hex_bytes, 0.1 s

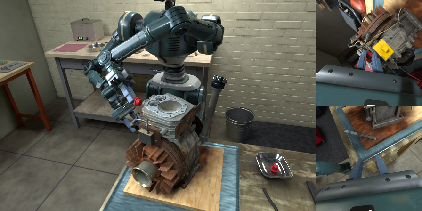R -132 634 860, 60 68 -42, -58 1 -81, 38. L -109 399 703, 48 47 -74, 46 58 67, 16. Base. Camera 697, -2 52 86, 100 5 0

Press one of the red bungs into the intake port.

800800800800800800A7F800800800800800800FF5800800800
